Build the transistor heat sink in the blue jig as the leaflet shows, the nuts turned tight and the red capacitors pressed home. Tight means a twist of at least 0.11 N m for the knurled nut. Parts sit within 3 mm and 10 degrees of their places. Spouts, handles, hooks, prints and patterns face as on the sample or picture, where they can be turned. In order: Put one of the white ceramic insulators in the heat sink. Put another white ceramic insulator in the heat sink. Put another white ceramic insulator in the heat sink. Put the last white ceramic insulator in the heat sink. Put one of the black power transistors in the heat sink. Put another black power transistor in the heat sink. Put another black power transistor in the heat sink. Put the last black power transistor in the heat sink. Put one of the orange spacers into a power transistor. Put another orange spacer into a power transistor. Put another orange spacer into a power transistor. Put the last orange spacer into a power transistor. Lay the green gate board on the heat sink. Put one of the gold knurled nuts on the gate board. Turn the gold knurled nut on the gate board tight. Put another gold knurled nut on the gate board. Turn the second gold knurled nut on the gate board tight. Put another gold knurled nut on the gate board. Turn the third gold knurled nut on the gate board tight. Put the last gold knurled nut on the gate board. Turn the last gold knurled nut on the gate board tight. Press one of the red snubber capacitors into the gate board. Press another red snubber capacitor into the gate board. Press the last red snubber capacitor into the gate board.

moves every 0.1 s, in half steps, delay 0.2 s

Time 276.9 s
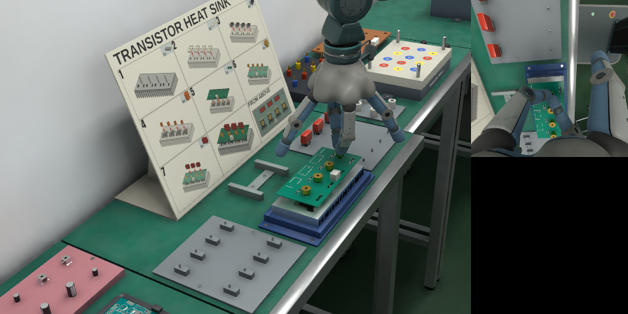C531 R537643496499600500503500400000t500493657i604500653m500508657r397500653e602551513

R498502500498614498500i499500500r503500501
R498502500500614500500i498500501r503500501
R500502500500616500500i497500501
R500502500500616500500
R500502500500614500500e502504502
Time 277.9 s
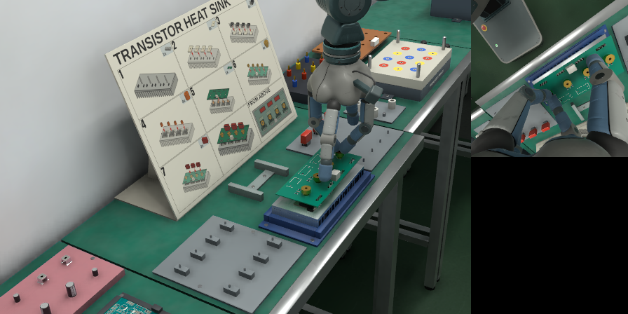C531 R537643496500600500412500547000t500493657i597500656m500508657r403500656e601551513

R500502500500614500500
R500502502500614502500
R500502502500616502500
R500502500500616500500
R500502500500616500500e500506502
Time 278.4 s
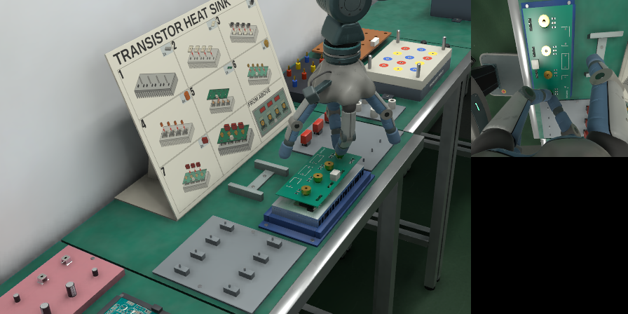C531 R537643496500600500485500599000t500493657i597500656m500508657r403500656e601551513

R500502500500616500500
R500502502500616500500
R500502500500590500500t500506496i503500499m500490494r497500499
R500500500500546500500t500501498i513500493m500496497r488500493
Rt500496500i519500489m500503500r483500490
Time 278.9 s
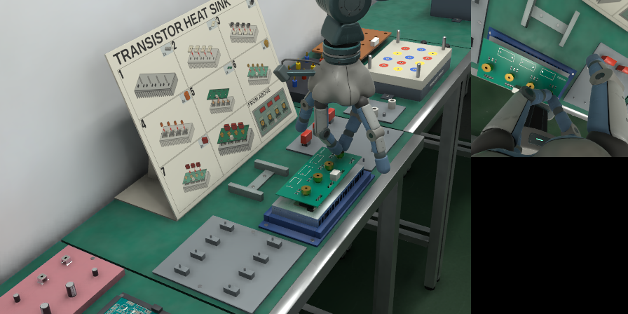C531 R537643496500600500584500555000t500493657i597500656m500508657r403500656e601551513

Rt500494501i523500484m500506501r480500487
Ri515500489r483500488
Ri509500492
Rr494500495
hold
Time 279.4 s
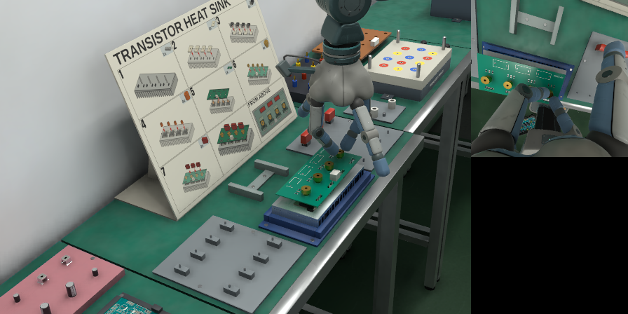C531 R537643496500600500589500545007t500487658i621500641m500512658r380500641e601551513

hold
hold
R500500500500454500500
R500500500500408500500
R500500500500386500500
R500500502500384500500
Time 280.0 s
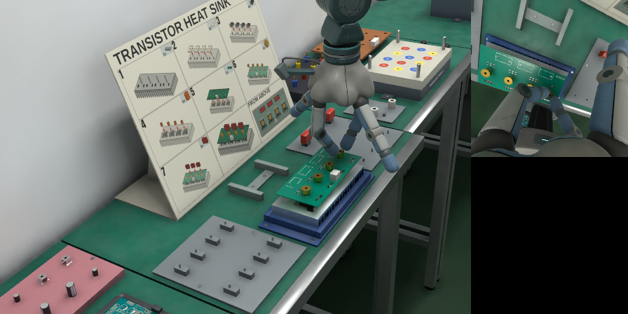C531 R537643496500600500578500563008t500486658i624500638m500513658r376500638e601551513

R500500502500384500500
R500500500500384500500
R500500500500384500500
R500500500500386500500
R500500500500386500500
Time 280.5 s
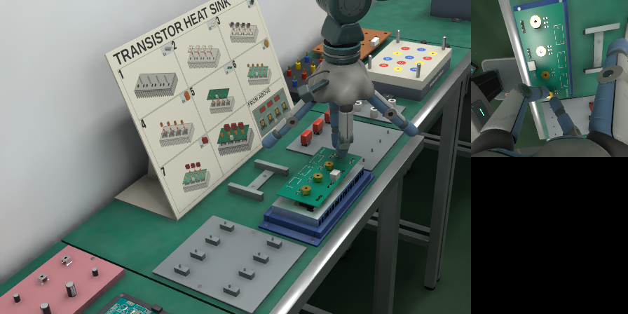C531 R537643496500600500484500599008t500486658i624500638m500513658r376500638e601551513

R500500500500384500500
R500500500500384500500
R500500500500386500500
R500500500500386500500
R500498500500384500500
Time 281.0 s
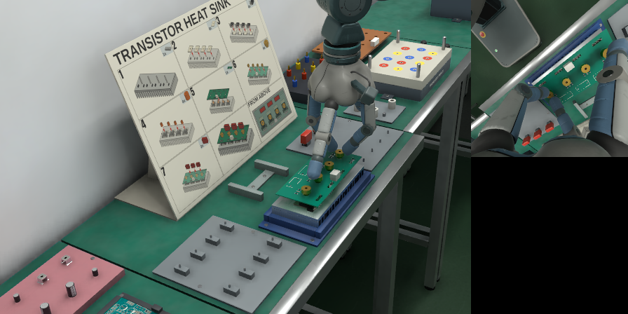C531 R537643496500600500407500536008t500486658i624500638m500513658r376500638e602551513

R500498500500384500500
R500500500500384500500
R500500500502386500500
R500500500502386500500
R500500498500384500500
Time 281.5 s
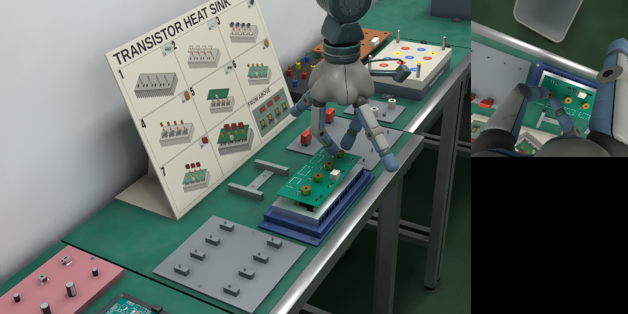C531 R537643496500600499422500437008t500486658i624500638m500513658r376500638e602551513

R500500500500384500500
R500500500500386500500
R500500500500386500500e505508503
R500500500500384502500
R502500502500384502500
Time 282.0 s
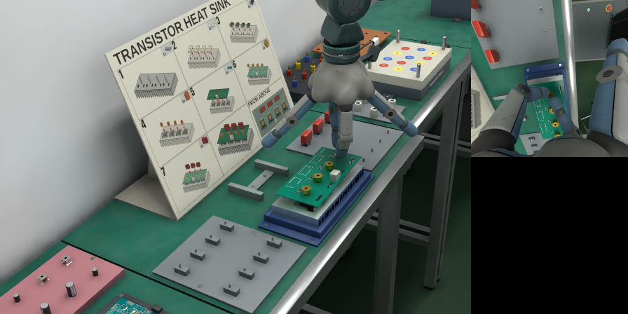C531 R537643496500600500515500401008t500486658i624500638m500513658r376500638e601551513

R500500498500384500500
R498500498500386500500t500506500m500494500
R500500500500386500500
R500500502500392500500t500506500m500494500
R500502502500430500500t500503499m500496498
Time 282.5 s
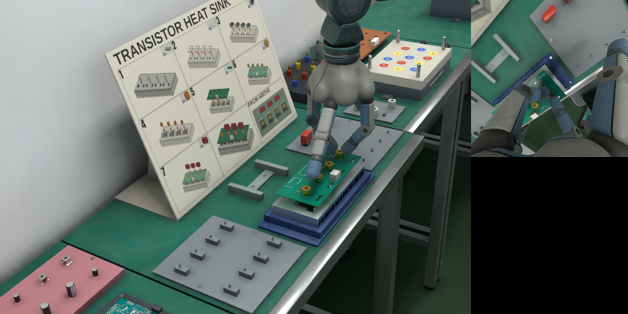C531 R537643496500600500593500463003t500489658i624500638m500511658r376500638e602552513

Rt500506497i498500501m500491495r502500502
Rt500509495i495500505m500486492r506500505
R500502500t500509495i493500506r507500506
Ri493500505r507500506
R500502500500526500500i493500505r507500505
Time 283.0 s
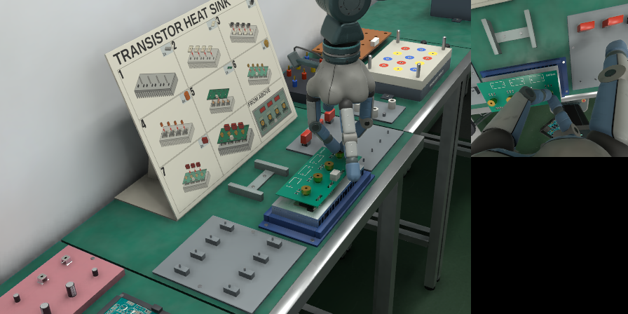C531 R537643496500600500600500504000t500493658i621500641m500508658r380500641e602552513

R500502500500570500500i493500505r507500505
R500502500500604500500i493500505r507500505
R500502500500616500500i493500505r507500505
R500502500500616500500i493500504r507500505
R500502500500616500500i493500504r505500503
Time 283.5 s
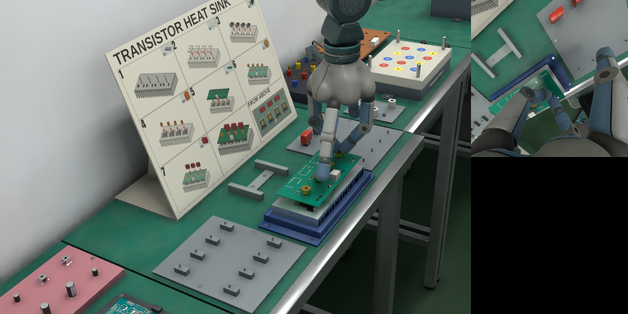C531 R537643496500600499593500463000t500493658i611500648m500508658r389500648e602551513

R498502500500616500500i494500504r501500500
R498502500500616500500i494500503r498500499
R498502500500618500500i496500502r501500501
R498502500500618498500i499500500r503500501e498508502
R498502500500616498500i498500501r499500499
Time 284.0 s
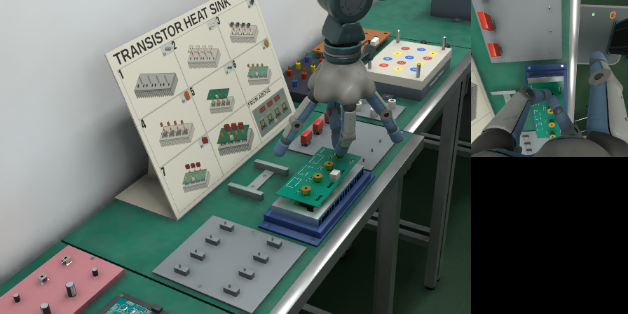C531 R537643496499600500504500400000t500493658i600500655m500508658r393500652e602551513

R500502500500616500500i498500501r498500499
R498502500500616500500m500486492r503500501
R498502500500616500500r503500501
R498502500500616500500r501500500
R500502502500616500500r504500502
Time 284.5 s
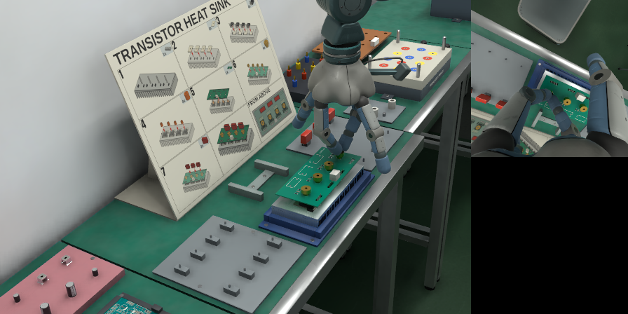C531 R537643496500600500415500447000t500492658i598500656m500508658r396500653e602552513

R500502502500616500500r505500503
R500502502500616500500
R500502502500616500500r503500501
R500502502500616500500r501500500
R500502502500616500500
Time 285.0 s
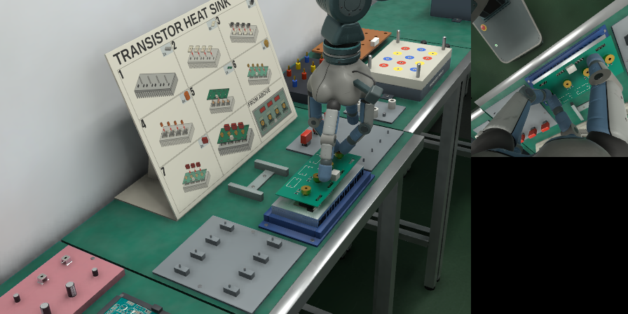C531 R537643496500600500412500547000t500492658i598500656m500508658r401500656e601551513

R500502502500616500500r501500500
R500502502500616500500
R500502502500616500500
R500502500500616500500
R500502500500616500500e500506502
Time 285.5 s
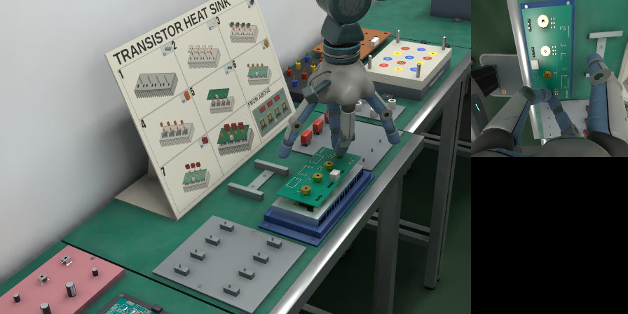C531 R536643496500600500496500600000t500492658i598500656m500508658r403500656e601551513

R500502500500614500500
R500502500500614500500
R500502500500590500500t500508495i502500499m500488493r497500499
R500502500500546500500t500502497i512500493m500495496r487500493
Rt500496499i517500490m500503499r482500489
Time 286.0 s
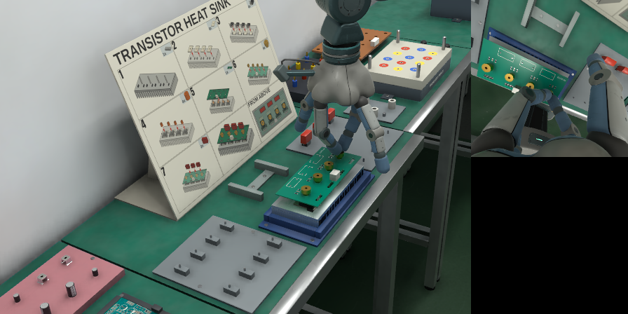C531 R536643496500600500584500555000t500493658i598500656m500508658r403500656e601551513

R500500500t500494500i522500485m500506500r478500485
Rt500495501i515500489r484500488
R500498500500500500500i510500491r490500492
R500500500
hold
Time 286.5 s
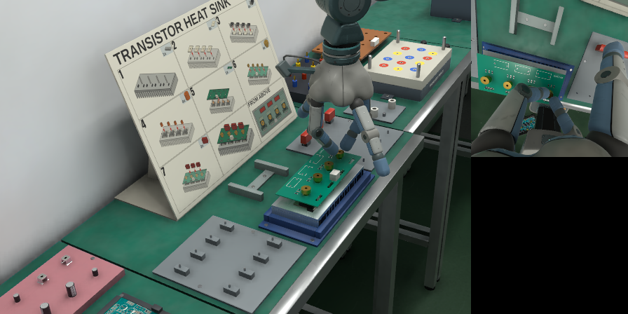C531 R537643496500600500589500545006t500487657i619500642m500512657r381500642e601551513

hold
hold
R500500500500454500500
R500500500500408500500
R500500500500386500500
R500500500500384500500
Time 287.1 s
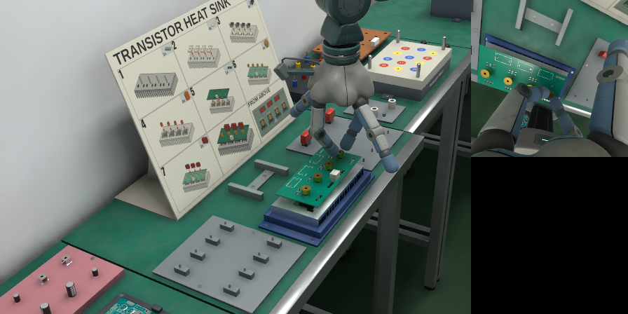C531 R537643496500600500584500555008t500487657i624500638m500514657r376500638e601551513

R500500500500384500500
R500500500500384500500
R500500500500384500500
R500500500500386500500
R500500500500386500500
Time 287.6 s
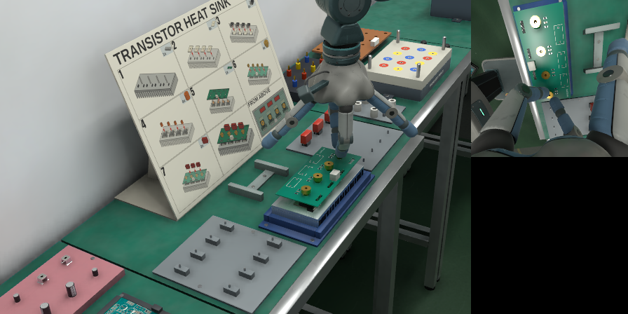C531 R537643496500600500485500599008t500486657i624500638m500514657r376500638e601551513

R500498500500384500500
R500498500500384500500
R500500500500386500500
R500502500500386500500
R500500500500384500500
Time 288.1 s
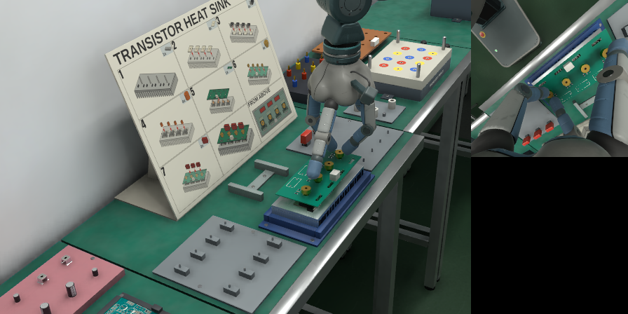C531 R537643496500600500407500536008t500486657i624500638m500514657r376500638e602551513

R500500500500384500500
R500500500500386500500
R500500500502386500500
R500500500502384500500
R500500500500384500500
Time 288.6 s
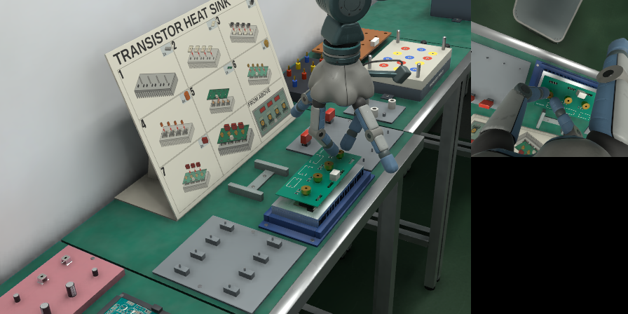C531 R537643496500600499422499438008t500486657i624500638m500514657r376500638e601551513

R500500500500386500500
R500500500500386500500
R500500500500384500500
R500500500500384500500
R500498500500386502500e505506503
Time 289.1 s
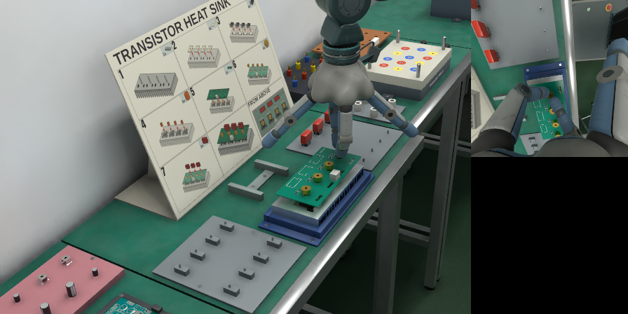C531 R537643496500600500514500401008t500486657i624500638m500514657r376500638e601551513

R500498500500386502500
R502500502500384500500t500505500m500495500
R500502498500384500500
R500502498500392500500t500505500m500495500
R502500502500432502500t500505500m500495500
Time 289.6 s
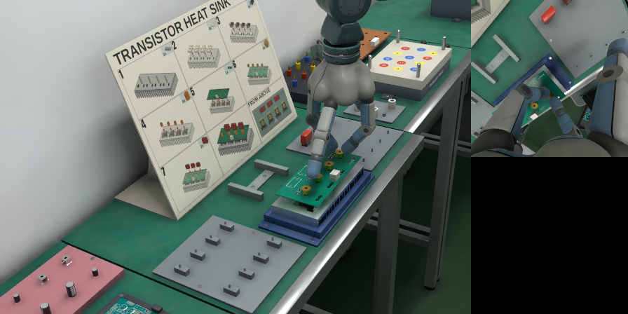C531 R536643496500600500593500463004t500489657i624500638m500512658r376500638e601552513

R500502502500474500500t500503499i499500500m500495498r501500501
Rt500507496i497500503m500490494r504500504
Rt500509495i493500506m500486492r507500506
hold
R500502500500526500500i493500505r507500505
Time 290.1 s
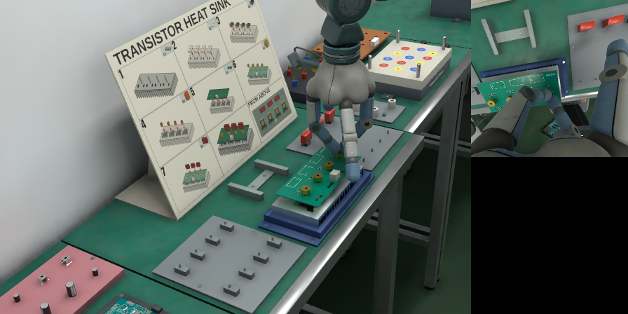C531 R537643496500600500600500504000t500493657i622500640m500508657r378500640e601551513

R500502500500570500500i493500505r507500505
R500502500500604500500i493500505r507500505
R500502500500616500500i493500505r507500505
R500502500500618500500i493500505r507500505
R500502500500618500500i493500504r507500504
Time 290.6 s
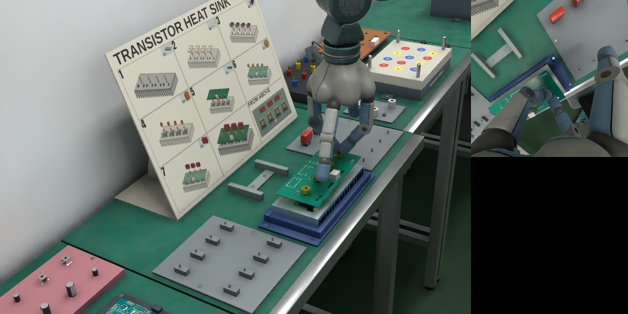C531 R537643496500600500589500453000t500493657i612500648m500508657r389500648e601551513

R500502500500618500500i493500504r506500504
R500502500500618498500
R500502500500618498500i495500503r504500502e498504500
R500502500500618500500i496500502r500500499
R500502500500616500500r499500499
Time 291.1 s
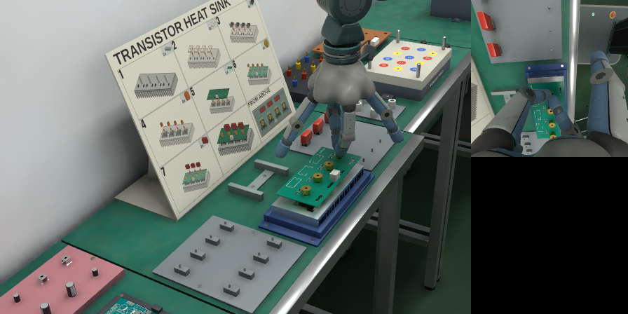C531 R537643496500600500504500400000t500493657i602500654m500508657r397500654e601551513

R500502500500616500500r502500501
R500502500500616500500i499500500r505500502
R500502500500616500500i498500500r504500502
R500502500500616500500r503500501
R500502500498616500500
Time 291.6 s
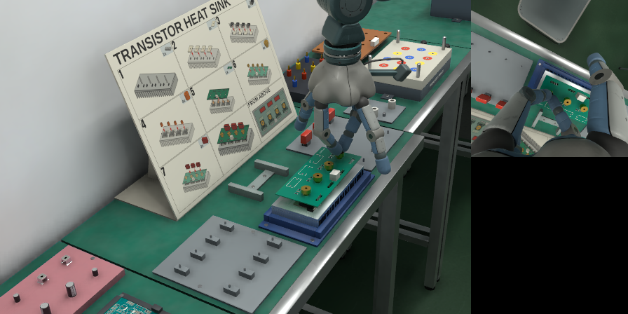C531 R537643496500600500421500439000t500493657i599500655m500508657r400500655e602551513

R500502500498616500500e501508504
R500502500500616500500
R500502500500616500500
R498502500500616500500
R500502502498616500500
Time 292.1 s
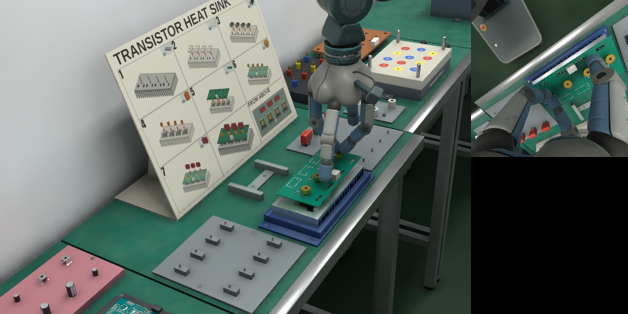C531 R537643496500600500412500547000t500493657i597500656m500508658r403500656e602552513

R500502502498616500500
R500502500500614500500
R500502500500614500500
R500502500500616500500
R500502500500616500500
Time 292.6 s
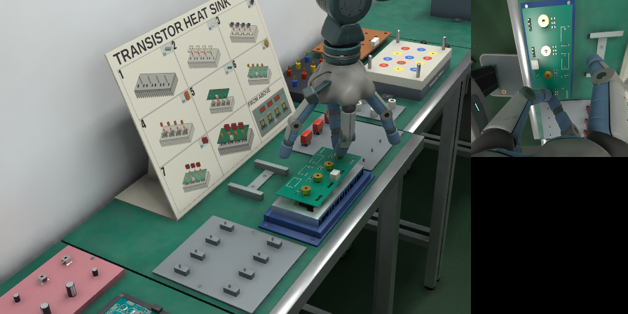C531 R537643496500600500496500600000t500493658i597500656m500508658r403500656e601551513

R500502500500616500500
R500502500500616500500
R500502500500590500500t500507496i503500499m500488494r497500499
R500500500500546500500t500502498i510500495m500495497r488500494
Rt500496499i518500489m500503499r483500490
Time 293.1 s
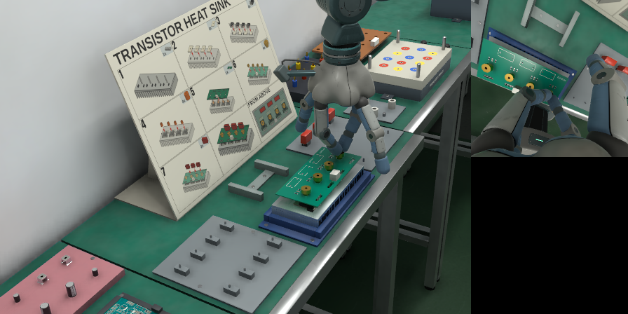C531 R537643496500600500584500555000t500493658i597500655m500508658r403500656e601551513

Rt500494500i521500486m500506500r482500488
R500500500i518500487r485500489
Rr489500491
Rr493500494
hold
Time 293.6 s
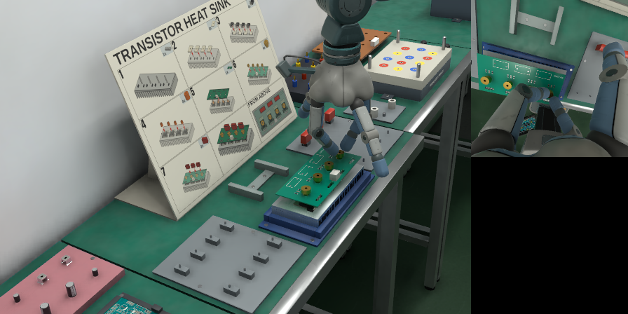C531 R537643496500600500590500544006t500487657i618500642m500512657r383500644e601551513

Ri501500499
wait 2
R500500500500454500500
R500500500500408500500
R500500500500386500500
R500500500500384500500
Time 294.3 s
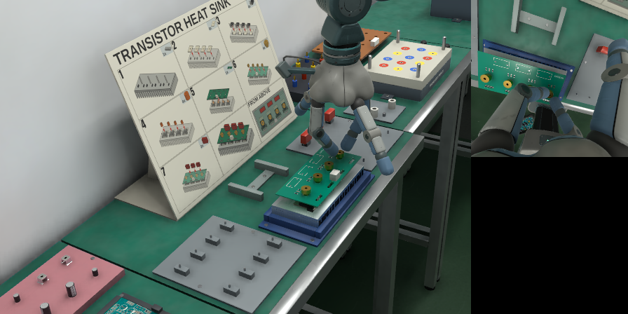C531 R537643496500600500588500547008t500487657i624500638m500513658r376500638e601551513

R500500500500384500500
R500500500500386500500
R500500500500386500500
R500500500500384500500
R500500500500384500500
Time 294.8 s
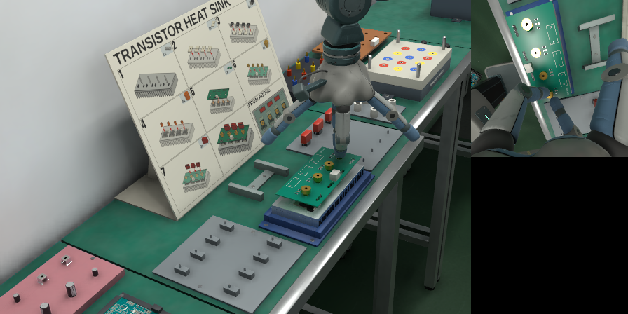C531 R537643496500600500495500600008t500487657i624500638m500513658r376500638e601551513

R500500500500386500500
R500500500500386500500e500506502
R500500500500384500500
R502500502500384500500
R500500500500386500500
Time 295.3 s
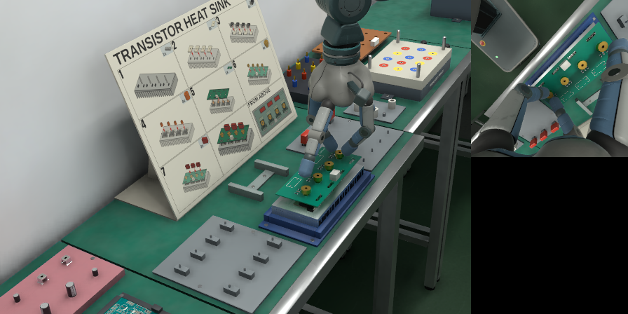C531 R536643496500600500411500546008t500487657i624500638m500513658r376500638e601551513

R500500500500386500500
R500500500500384500500
R500500500500384500500
R500500500500386502500
R500500500500386502500
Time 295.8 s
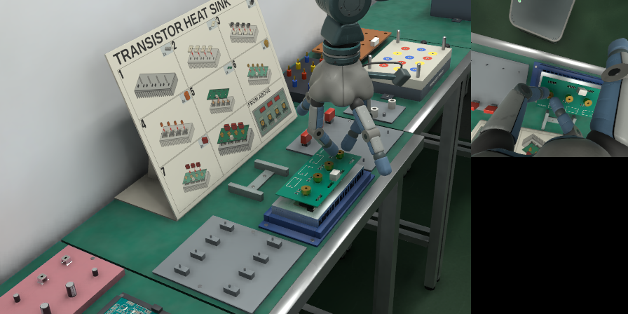C531 R537643496500600499410500456008t500487657i624500638m500513658r376500638e601551513

R500500500502386500500
R500500500502384500500
R500500500500384500500
R500500500500386500500
R500500500500386500500
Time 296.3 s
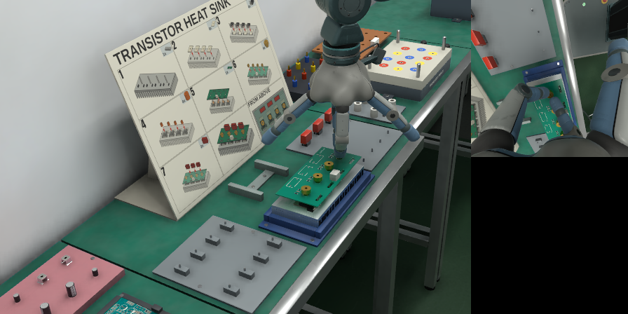C531 R536643496500600500504500400008t500487657i624500638m500513658r376500638e601551513

R500500500500384500500
R502500500500384502500t500505500m500495500
R500500500500386502500
R500500500500394500500t500505500m500495500
R500500500500432500500t500501499m500498499
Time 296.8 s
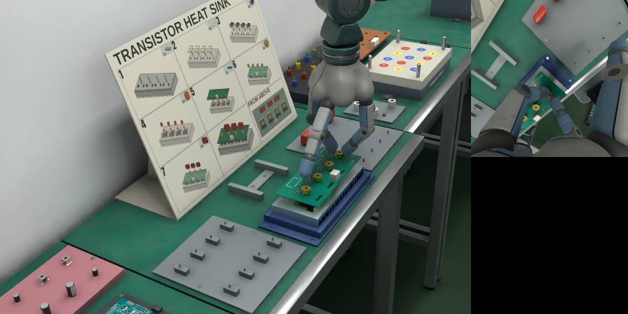C531 R537643496500600500583500444008t500487657i624500638m500513658r376500638e601551513

R500502500500472500500t500517490i498500502m500474483r503500503
Rt500531476i496500503m500456459r506500505
Rt500539464i494500505m500448438r507500506
Ri493500505r507500505
R500500500500526500500i493500505r507500505
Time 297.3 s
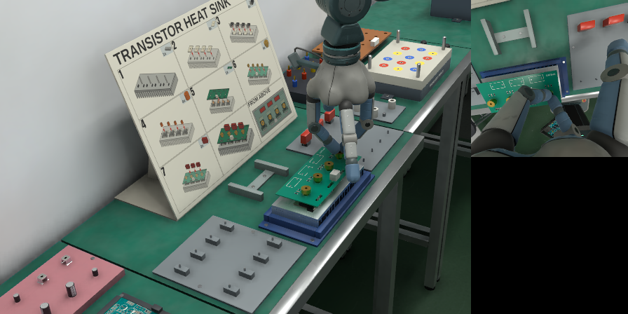C531 R537643496500600500600500504000t500492657i622500639m500508657r379500640e601551513

R500500500500570500500i493500505r507500505e502504502
R500500500500604500500i494500504r507500505
R500500500500616500500i495500504r507500505
R500500500500616500500i495500503r507500504
R500500500500616500500i495500503r507500504
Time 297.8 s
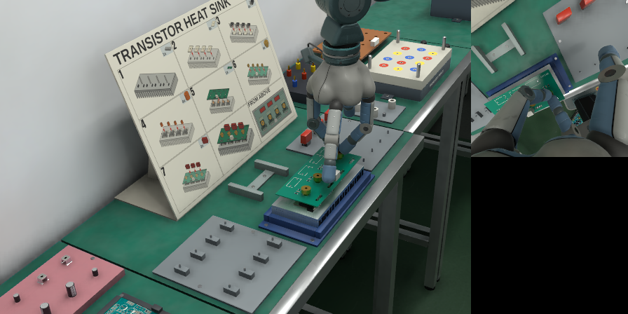C531 R537643496500600500596500471000t500492657i613500646m500508657r388500647e601551513

R500500500500616500500i494500504r507500504
R500500500500616500500r507500504
R500500500500614500500i496500503
R500500500500616500500i494500503e498506500
R500500500500616498500i494500503
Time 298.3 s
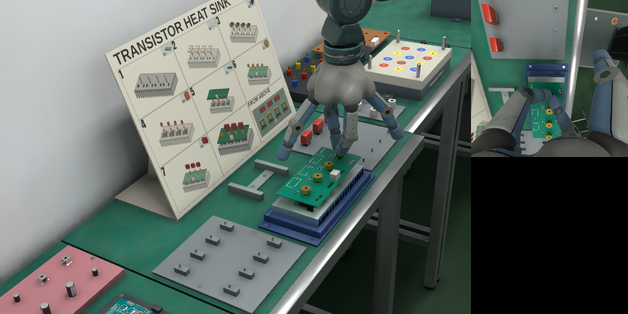C531 R537643496499600499512500401000t500492657i605500652m500508657r399500654e602551513

R500500500500616500500
R500500500500616500500
R500500500500616500500
R500500500500616498500
R500500500500616500500
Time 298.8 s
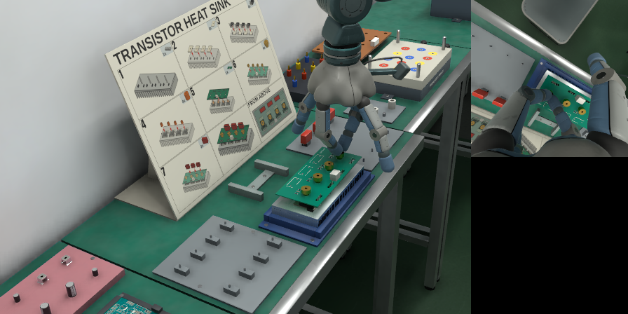C531 R537643496499600500420499440000t500492657i599500655m500508657r402500656e602551513

R500500500500616500500
R500500500500616500500
R500500500498616500500
R500500500500616500500
R498500500500610500500e500506502
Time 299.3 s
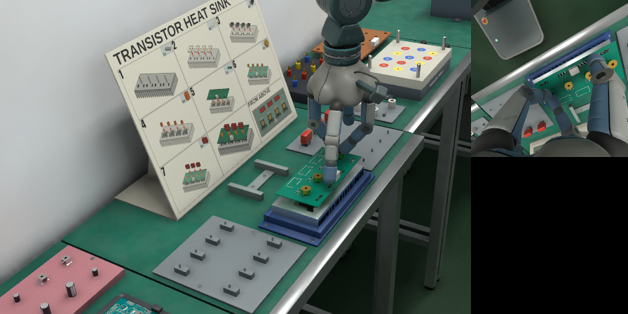C531 R537643496500600500404500529000t500492657i598500655m500508657r402500656e601551513

R498500500500600500500
R500500502498590500500
R500500502500582500500
R502500502500576500500
R502500502500574500500
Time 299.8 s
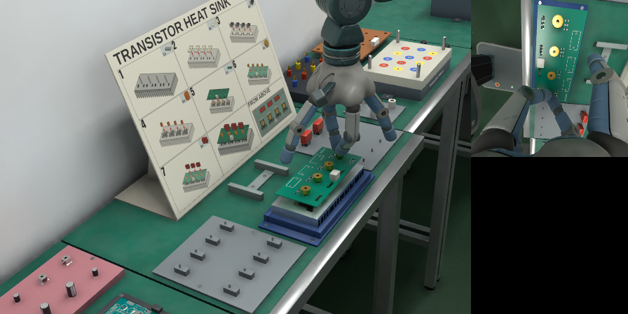C531 R536643496500600500477500597000t500493656i598500655m500507657r402500656e601551513

R500500500500486500500
hold
hold
R500500500500498500500
hold
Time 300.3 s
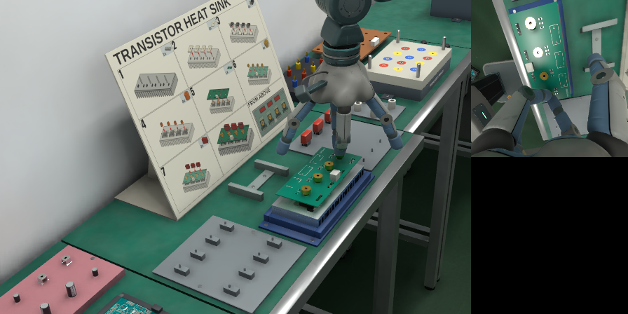C531 R536643496500600500498500600000t500493656i598500655m500507657r402500656e601551513

Rt500538465m500450440
Rt500528478i507500497m500459461r492500496
R500498500t500507494i518500489m500486489r485500491
Rt500493501i524500484m500507500r479500486
Rt500491501i519500486m500510501r482500487
Rm500509502r487500490
Rt500496501
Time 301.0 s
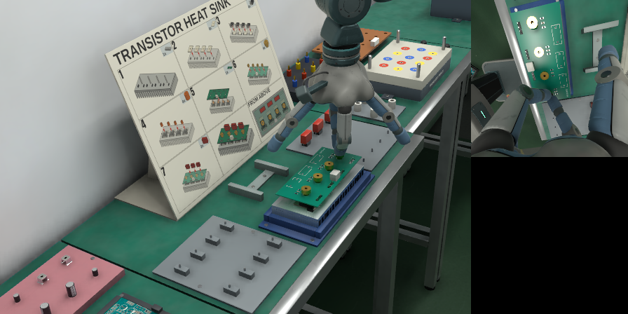C531 R536643496500600500498500600000t500490656i618500644m500509655r385500646e601551513

hold
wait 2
R500490502
R501482506500498500500t500497500m500503500
R502476528500486500500
R504476552500474502500
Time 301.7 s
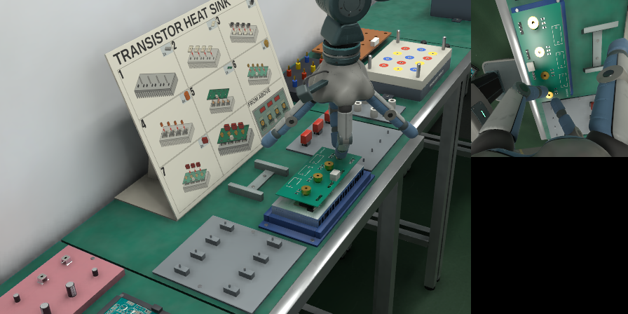C531 R536642496500600500498500600014t500484657i624500638m500516657r376500639e602551513

R504482570500468502500
R503490578500464502500
R504496582498462500500
R506500584498462500500
R506504584500462502500
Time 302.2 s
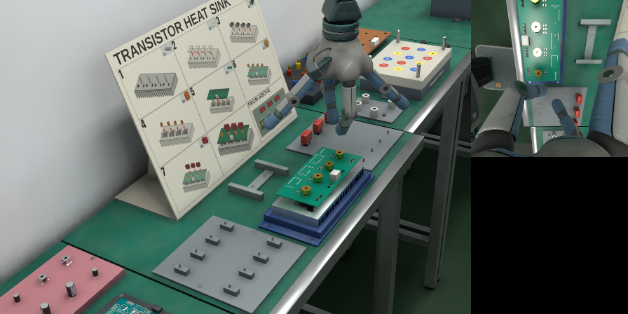C531 R537638509498600500475500597020t500481657i624500638m500519657r376500638e606550517

R504508582500464502500
R504512582500464502500
R504514582500462502500
R504518580500462502500
R503522578498464502500
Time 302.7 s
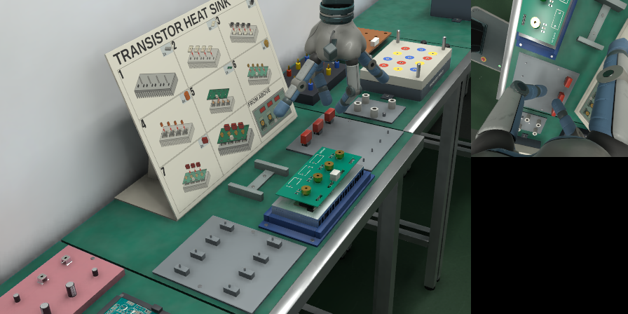C531 R538639531498600498444501583020t500481657i624500638m500519657r376500638e608551523

R504530570498464502500
R505536560500466500500
R502534538500474500500
R501526520500486502500
R501514506500494502500
